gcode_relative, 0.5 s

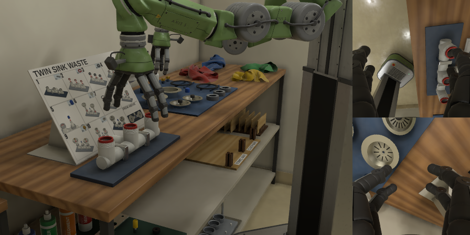R 449 -367 177, 9 0 -100, 7 100 1, 56, tips 19 -38 147, 18 34 147, -18 34 147, -18 -34 147. L 679 269 212, 0 0 -100, 62 -78 0, 126, tips 18 74 147, 18 -74 147, -18 -74 147, -18 74 147. Base. Camera 867 1195 492, -29 -91 -31, -95 30 0

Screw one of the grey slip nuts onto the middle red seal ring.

T1 G91 G1 X-68.6 Y-95.3 Z-27.8 A0.0 B1.0 C-9.2 S56.7
T1 M100 (thumb) 0.0 1.5 0.0
T1 M100 (index) 0.0 1.6 -0.3
T1 M100 (middle) 0.0 2.1 -0.2
T1 M100 (ring) 0.0 -1.8 -0.4
T2 G91 G1 X0.0 Y-0.3 Z0.0
